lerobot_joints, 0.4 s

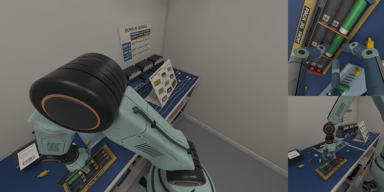R joints -38 25 116 -10 31 46, 339 272 53, 4 1 -100, 100 0 4, 30, tips 0 -22 147, 20 11 147, -22 12 147. Torso joints 286. Base. Camera 26 149 680, 47 -53 -70, -75 -66 0
{"j1.pos": -37.9, "j2.pos": 25.0, "j3.pos": 116.5, "j4.pos": -10.0, "j5.pos": 31.1, "j6.pos": 45.9, "grip.pos": 21, "thumb_x.pos": 0.0, "thumb_y.pos": -22.1, "thumb_z.pos": 146.9, "index_x.pos": 19.6, "index_y.pos": 11.3, "index_z.pos": 146.8, "middle_x.pos": -22.0, "middle_y.pos": 12.0, "middle_z.pos": 147.2, "t1.pos": 285.5, "forward.pos": 0.0, "left.pos": 0.0, "turn_left.pos": 0.0}

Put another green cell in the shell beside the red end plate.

{"j1.pos": -31.1, "j2.pos": 21.7, "j3.pos": 114.4, "j4.pos": -6.6, "j5.pos": 36.5, "j6.pos": 57.0, "grip.pos": 21, "thumb_x.pos": 0.0, "thumb_y.pos": -22.3, "thumb_z.pos": 146.9, "index_x.pos": 20.3, "index_y.pos": 11.5, "index_z.pos": 146.7, "middle_x.pos": -20.3, "middle_y.pos": 11.6, "middle_z.pos": 147.0, "t1.pos": 285.5, "forward.pos": 0.0, "left.pos": 0.1, "turn_left.pos": 0.0}
